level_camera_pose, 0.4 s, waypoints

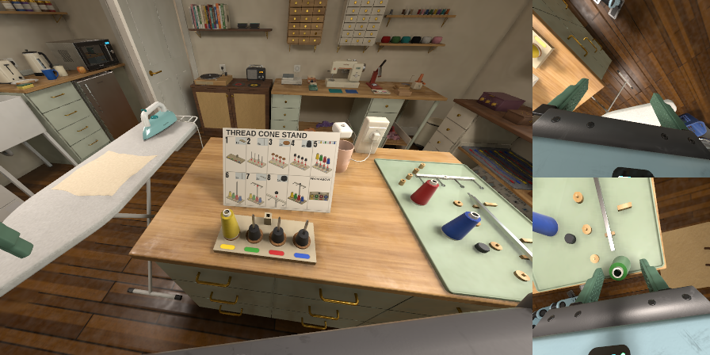R 823 420 148, 4 95 32, 99 0 -12, 64. L -415 254 94, 0 100 0, -86 0 -51, 110. Base. Camera 565, 0 67 74, 100 0 0
R706605287504595532599500488064 L396563273500600500414500449110 B500500500

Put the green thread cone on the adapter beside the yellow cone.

R705606287504595532599500488064
